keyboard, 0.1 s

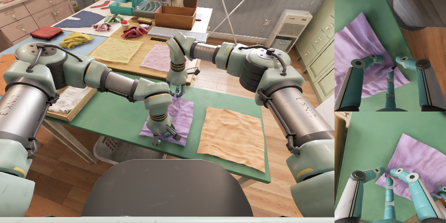R 43 498 499, 0 100 0, -30 0 -95, 12, tips 0 -24 147, 8 3 146, -9 3 146. L -27 535 289, 1 100 0, -30 1 -96, 32, tips 0 23 146, 22 -13 146, -21 -11 146. Base. Head 0 52. Camera 550, 0 79 62, 100 0 0

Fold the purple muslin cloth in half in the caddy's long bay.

R> x12 L> d1 w1 x9
